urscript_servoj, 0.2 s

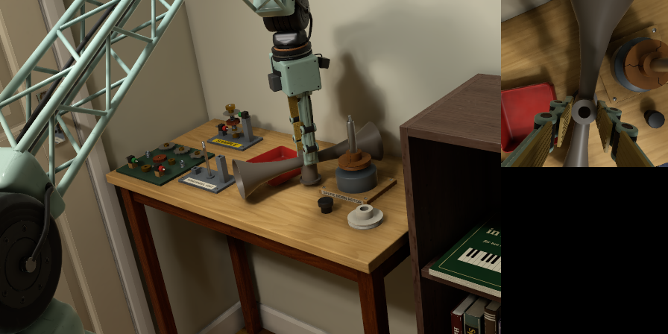R joints -23 66 61 0 53 -127, 966 390 87, 0 0 -100, -50 -86 0, 39. Torso joints 221. Camera -179 -688 794, 60 68 -42, 68 -71 -17
servoj([-0.3941, 1.1503, 1.0662, 0.0016, 0.9269, -2.2216])
rq_move(198)
set_torso([0.221])

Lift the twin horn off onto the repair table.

servoj([-0.3943, 1.1572, 1.0717, -0.0015, 0.9108, -2.2188])
rq_move(215)
